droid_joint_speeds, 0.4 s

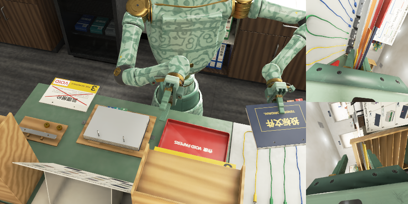R joints 65 19 -47 103 16 -112 3, 656 -199 375, 90 -41 -13, -12 5 -99, 59. L joints 92 73 -123 121 -20 -55 47, 543 322 170, 96 -13 -23, 23 0 97, 17. Torso joints 324. Base. Camera 1281 -299 1147, -66 7 -75, 11 99 0

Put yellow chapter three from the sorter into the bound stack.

[0.00, 0.00, 0.00, 0.00, 0.00, 0.00, 0.00, 0.47, 0.00, 0.00, 0.00, 0.00, 0.00, 0.00, 0.00, 1.00, 0.000, 0.043, 0.052, 0.132]
